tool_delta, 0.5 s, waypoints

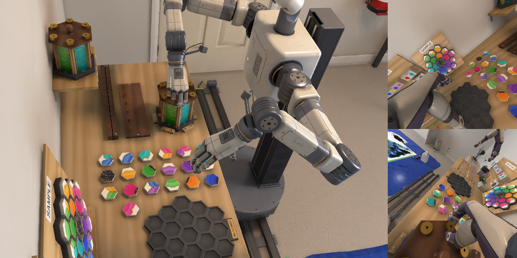R 59 1035 1077, 0 100 1, 19 1 -98, 18, tips 13 29 124, 23 63 125, 7 62 125, -9 40 59, -21 40 53. L 155 890 688, 0 100 0, 98 0 21, 96, tips 15 12 123, 21 -106 124, 4 -106 125, -13 -107 122, -28 -104 102. Base. Camera 1197, 8 74 67, 99 -11 0

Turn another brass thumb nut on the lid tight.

R502500500500501601485t503509498i499496499m500496499r499501498l500501498 L500500500 B500500500
